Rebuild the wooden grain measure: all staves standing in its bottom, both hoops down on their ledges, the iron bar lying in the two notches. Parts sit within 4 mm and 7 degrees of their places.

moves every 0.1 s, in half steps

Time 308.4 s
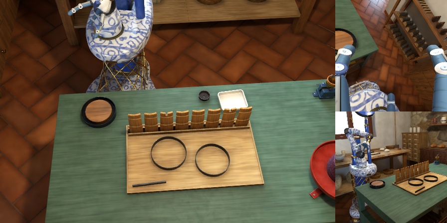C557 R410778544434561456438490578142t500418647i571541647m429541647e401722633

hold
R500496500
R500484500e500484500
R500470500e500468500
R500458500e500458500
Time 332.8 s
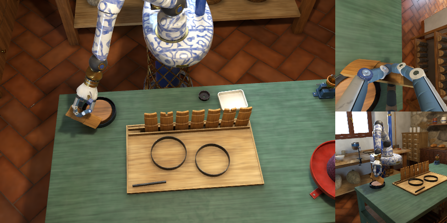C557 R406823454458578453411475539004t500495646i506504646m484510646e457708523

R535480505516514541500
R535484505514514541500
R533488505511514539500e635524418
R531494505511512539500e622536427
R530496503509512537500
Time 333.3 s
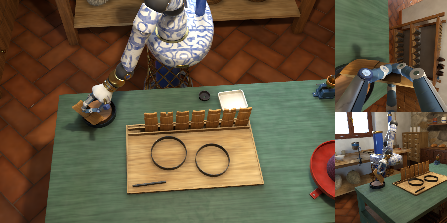C557 R414819456428561467431443544004t500495646i506504646m484510646e490709501

R528500504507510534500
R526504504507508532500
R524508504507508530500
R522508502504508526500
R518508502504506524500
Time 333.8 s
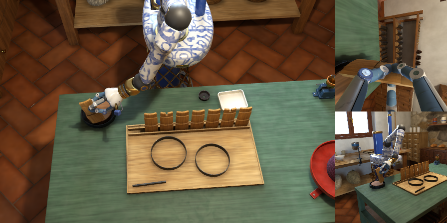C557 R420820457413542475452425546004t500495646i506504646m484510646e509721491

R516508503504506522500
R514510503502506522500
R514510503502504520500
R510512501502504518500
R508512499501504516500
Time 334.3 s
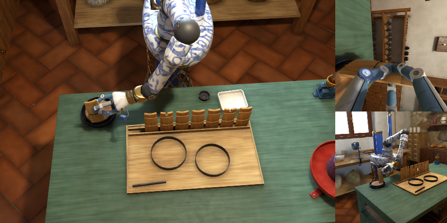C557 R423822458405525480468417546004t500495646i506504646m484510646e517733486

R506514501501502512500
R504514502501502508500
R502510502
hold
R500500500
hold
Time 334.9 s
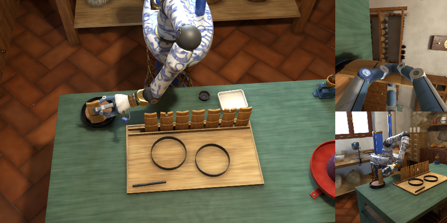C557 R424824458404521481473415546004t500495646i506504646m484510646e519739484

hold
R502500502500496500500
R505500506500490500500
R509500511500482500500
R513500515500476500500
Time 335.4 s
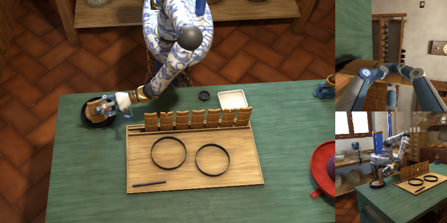C557 R425825460406521472468415543004t500495646i506504646m484510646e520739484

R518502519500472500500
R518502521500468500500
R518504521500466498500
R518504521500468498500
R518504521500468500500
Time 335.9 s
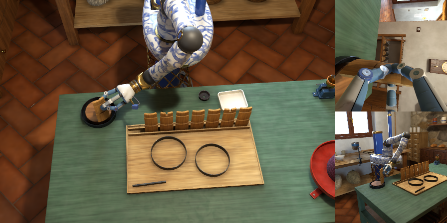C557 R431825464418522446457416532004t500495646i506504646m484510646e520741483

R518502521500468500500
R516502519500470500500
R514504517500472500500
R511502511500478500500
R507500507500486498500e496526496
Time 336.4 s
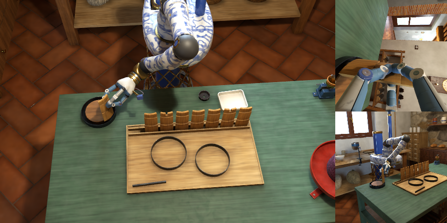C557 R435826468434522428450416521004t500495646i506504646m484510646e517749481

R502500504e500512498
hold
hold
hold
hold
R500502500498500502500
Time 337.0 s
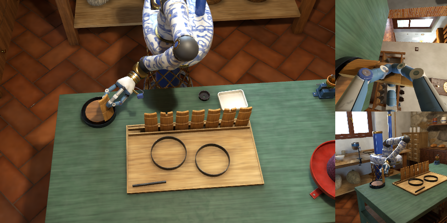C557 R435826468435522427449416520004t500495646i506504646m484510646e517750480

R500504500
R500506500
R500508498
R500510498
R500510500
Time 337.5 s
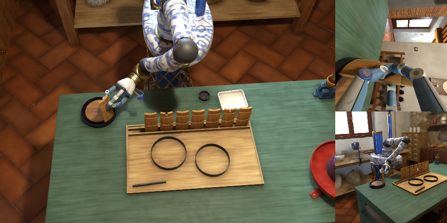C557 R435828468435521427450416521004t500495646i506504646m484510646e517753480

R500510500502500500500
R502510500
R502510500
R500510500
R498508500
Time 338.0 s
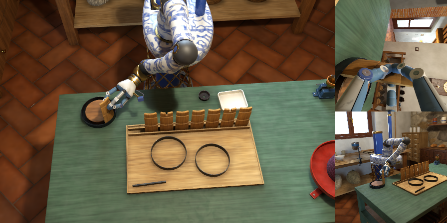C557 R435831468435522427450416520004t500495646i506504646m484510646e516755480

R500508500
R500510500
R500510500
R500510500
R500510500
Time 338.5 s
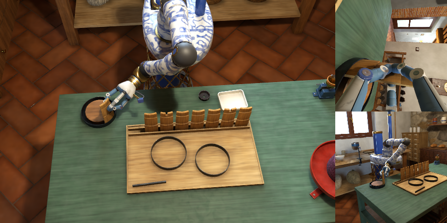C557 R435834468435522427450416520004t500495646i506504646m484510646e516758479

R500508500
R500504500
hold
hold
R498500502t500509495i488493493m512492494
Rt500499500i499500500m501500500
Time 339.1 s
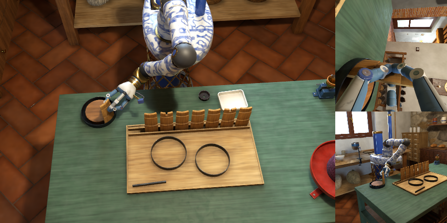C557 R435835468435522427450416520005t500495646i506504646m484510646e515759479

Ri501500500m499500500
Rt500499500i501501500m499501500
Rt500499499i501501499m499500499
R500498500t500498499i502501499m498501499
R500486500502500498500t500488500i509505500m493504500
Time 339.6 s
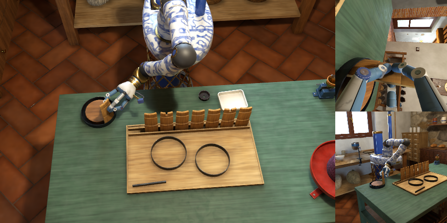C557 R435835468435522427450416520010t500492646i508505646m481512646e515759479

R500476500505500493500t500480500i514508500m487507500
R498474500509500491500t500483501i513508501m489505501
R498476500513500489500t500491500m495502500
R500478500513500489500m500499500
R500478500513500489500i502501500m503498500
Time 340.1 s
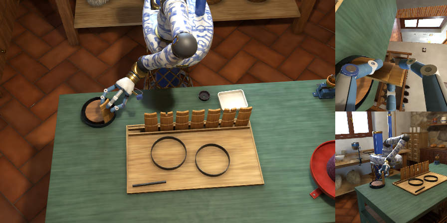C557 R435829468437533430443419513042t500473646i522513647m471517647e516745481

R500480500513500489500m504498500
R500482500513500487500m504498500
R498484502513500487500m504498500
R498482502513500489500
R498482500513500489500e502446526
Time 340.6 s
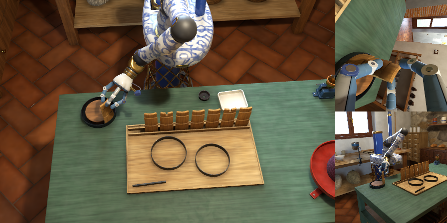C557 R435825468442548435434425503038t500473646i523514647m476514647e514729487

R500480500513500489500e499442530
R500476500513500489500e491436537
R498474500511500489500e490434541
R500474498509502491500e498446540
R506474495505506493500e513460535
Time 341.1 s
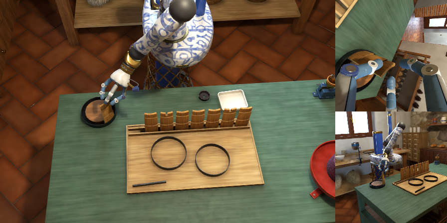C557 R435819468447560441428431496038t500473646i523514647m477514647e513714497

R525480484502514496500e543474530
R544486472502522498500t500502500i498498500m502499500
R571488462502532496500t500501500i498498499m503498499
R595486458502538496500t500507498i490494496m510494496
R611482460501542494500t500503500i498499500m502499500
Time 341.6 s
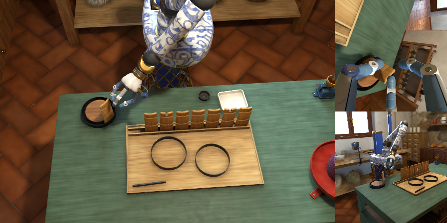C557 R449815461437564455426434511031t500475646i520511645m480511645e536711507

R621476461501544494500t500506498i493496497m507496497
R623476463499546494500t500499501i503502502m497502502e671618571
R623480465497544494500t500503499i496498499m504498499e630622561
R604490471498540496500t500508498i490494496m510494496e579604535
R586504472500532496500t500498501i503501501m497501501e543582512
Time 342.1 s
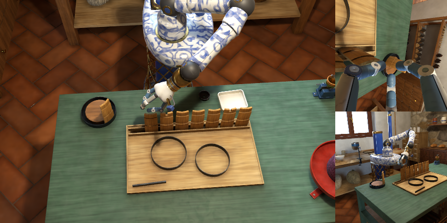C557 R480810454429568481431439540018t500481645i514508644m486508644e573736522

R560512479500524496500
R535512487500516498500
R513508493500510500500
R502502498
hold
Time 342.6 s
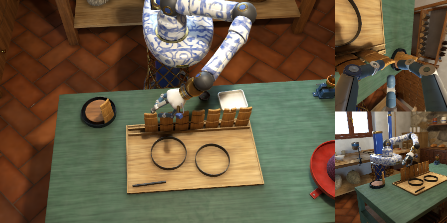C557 R489812451428569491437440549029t500477646i520511646m480511646e576745522

hold
R500500500
hold
R498504500
R492508501
R486518499
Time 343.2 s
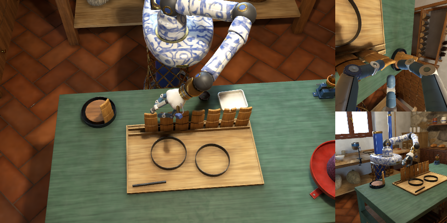C557 R489813451428569491437440549030t500477646i520511646m480511646e575745521

R482528498
R480536498
R480538498
R484534499t500504500i497499500m503498500
R488522499
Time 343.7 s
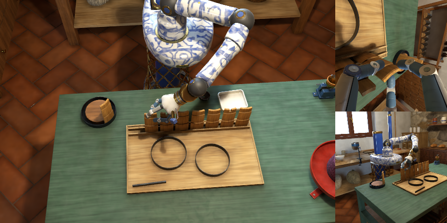C557 R484822450428569491437440549029t500478646i520511646m480511646e574749517

R494512501t500504500i497498500m504498500
R498504500500498498500t500504500i497498500m504498500
Rt500504500i497498500m504498500
Rt500504500i496498500m504498500
Rt500504500m504498500
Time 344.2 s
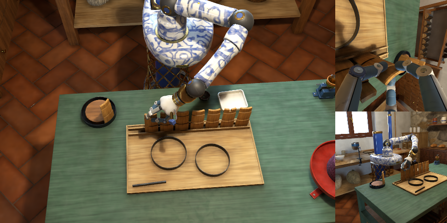C557 R483824450429570491436440548017t500484646i515508646m486508646e573749516

Rt500504500i496498500m504498500
Rt500504500i496498500m502499500
Rt500504500i500501500m500501500
Rt500501500i499500499m502499499
Rt500506497i491495495m511493494
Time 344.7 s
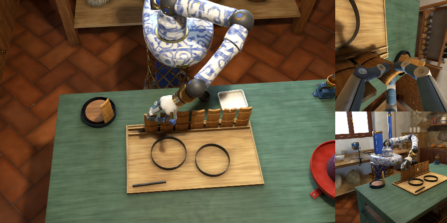C557 R483824450429570491436440548011t500489647i513507646m487508647e573749516

Rt500511493i483491490m519488488
Rt500515491i479489487m523487485
Ri484494491m523487485
R500492500i486497492m523486484
R500478500i486498493m522485485
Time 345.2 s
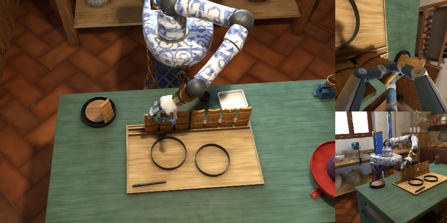C557 R483823450429570491436440548003t500492645i507501643m489507646e573749516

R498466500i486499493m521486485
R498460502m521485485
R484466503500502500500
R462478507500504500500
R436492506500504500500i485500493m521485485
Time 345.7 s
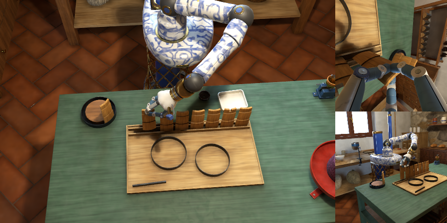C557 R479815451429570492436441549003t500492645i507501643m489507646e571743516

R410500504498504500500
R394504501498504500500i485501493m521484484
R385504498500504500500
R385502496500504500500
R385502498498504500500t499513493i485502494m521483484
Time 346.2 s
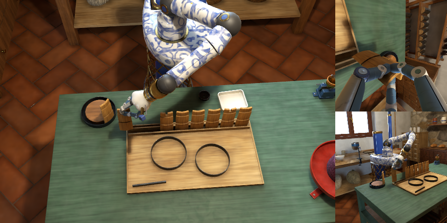C557 R452816451429570495438441552003t500492645i507501643m489506646e555739500

R384498502498504500500
R386498508
R399500513498502498500
R416502523498504498500t499512493i486502494m522483483
R438504528
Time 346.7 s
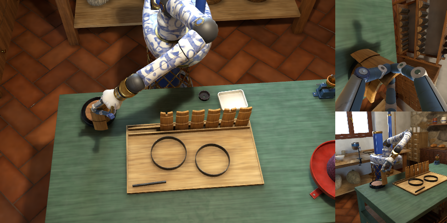C557 R423816454429571496440442555003t500492645i506502644m488506647e532735489

R464508525500502500500
R483506518t499512492i487503494
R495502507t499512492m522483482
Rt499512493i487504495
Rt499512493
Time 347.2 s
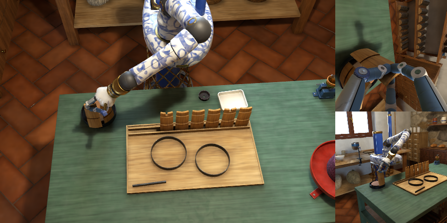C557 R418817457429571497440442555003t500492644i506502644m488506647e528733488

Ri485493489m523488485
R500500502
R500502502502500502500
R502502502506500501500
R504502504510500501500
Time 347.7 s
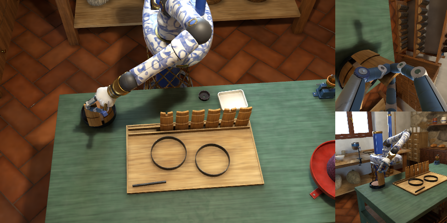C557 R418818458429570499440441554003t500492645i507501643m488507647e528735488

R504504504510500501500
R504504504510500501500
R502504504510498501500
R504502504506496501500
R504502504504494502500
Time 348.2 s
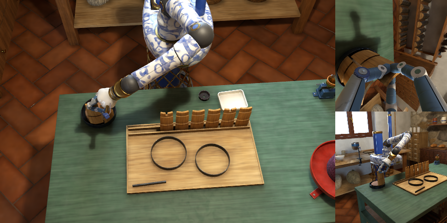C557 R419819459428569503440436548003t500492645i507501643m488507647e531739487

R507502505502492502500
R506504503500490500500i485494490m521486485
R504504504500492500500
R502508504500496500500
R502510500500498500500
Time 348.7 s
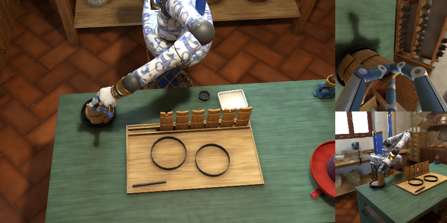C557 R421820460427569499438435543003t500492645i507501643m488506647e531736488

R500510500
R500500500
hold
hold
hold
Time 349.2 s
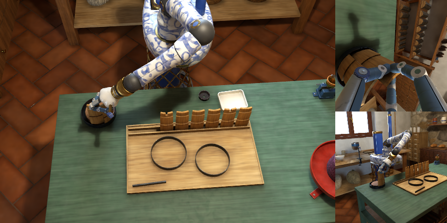C557 R421820460427569499438435543003t500492644i507501643m489507646e531736488

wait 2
R498496500
R496492500500504500500
R494490497500512500500
R489492493500518500500
R489494491500516500500m520485486
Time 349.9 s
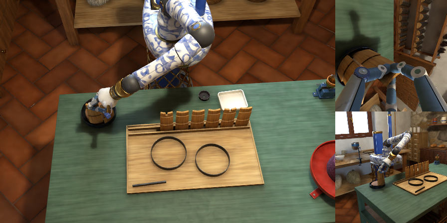C557 R419819459428569504441435548003t500492645i507501643m489507646e531740487

R492496495500512500500
R496498498500508500500
hold
hold
hold
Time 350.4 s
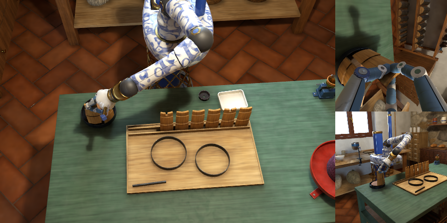C557 R418819458428569509444435551003t500492645i507501643m489507646e530743485

hold
R502500502498498500500
R504500504498496498500
R508502503498494498500
R508502503496492496500m520484485
R508502505496492496500
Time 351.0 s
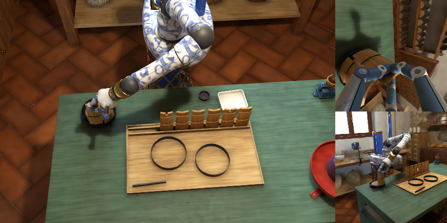C557 R420819459429570504441437550003t500492645i507501643m489507646e530739487

R507504505498494498500
R506506501498496498500
R504508500
R500508502
R500510502
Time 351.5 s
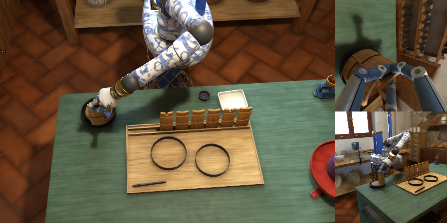C557 R421820459430571501438439550003t500492645i507501643m488506646e530736488

R500500500
hold
hold
hold
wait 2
R498496500
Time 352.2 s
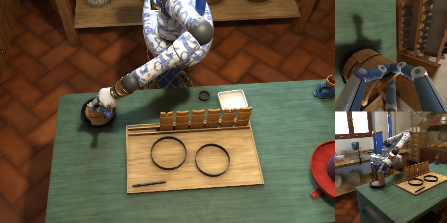C557 R421820459430571501438439550002t500492645i507501643m488506646e530736488

R498492500500504500500
R494490497500510500500t501513492m519484485
R489490493500516500500
R487494493500518502500
R492496495500514502500
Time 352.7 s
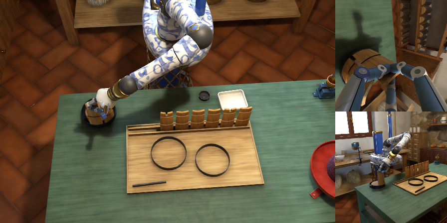C557 R419819459430571508444439556003t500492645i506501643m488506646e530741486

R496498496500508500500
hold
hold
hold
hold
R500498502500498500500
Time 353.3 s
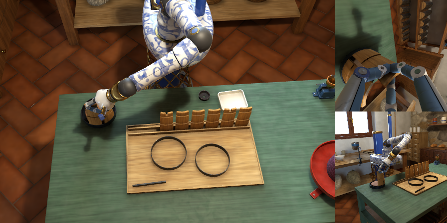C557 R418819458431571511446439557003t500492645i506501643m488506646e529743485

R502500502500496500500
R504500504500492500500
R504502504500490498500
R504502504500490498500
R504500504500490498500
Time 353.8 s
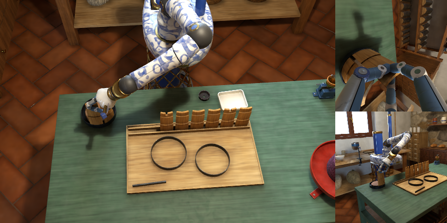C557 R419819459431572506442439554003t500492645i506501643m488506646e529739486

R507500505502490498500
R505500506502492500500
R502504504500494500500t501513492m519484486
R502506502500494498500
R502508502
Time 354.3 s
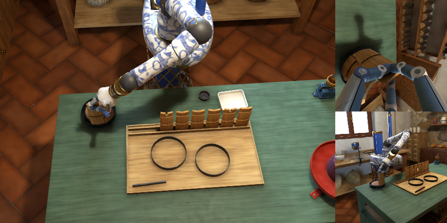C557 R420820460431573501437439549003t500492645i506501643m488506646e528734488

R500510500
R500510500
R500510500
R500512502
R500512500
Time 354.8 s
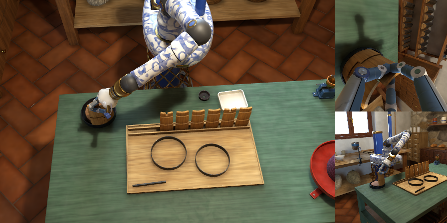C557 R420823460431573501437440548003t500492645i506501643m488506646e528736487

R500510500
R500510500
R500510500
R500510500
R500508500
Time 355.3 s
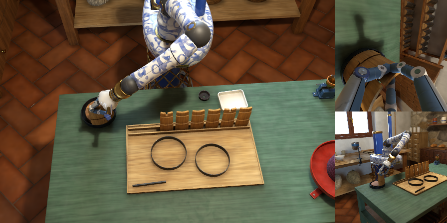C557 R420826460431573501437440549003t500492645i506501643m488506646e527737486

R500506500
hold
hold
R500502500500500500500t500507496i492497495m510491494
R500502502t500499500i499500500m501500500
Ri501501500m499500500
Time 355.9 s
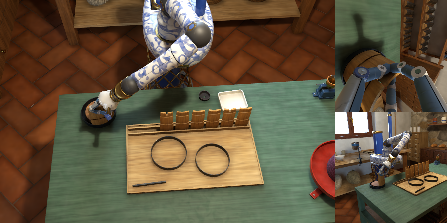C557 R420826460431572501437439549004t500491644i507501643m487507647e527738486

R500500502t500498500i501501500m499500500
R500486502t500497500i502501499m499500499
R500470500t500497500i502501500m498501499
R502464500t500489501i509506502m493504499
R510466499t500489502i509508503
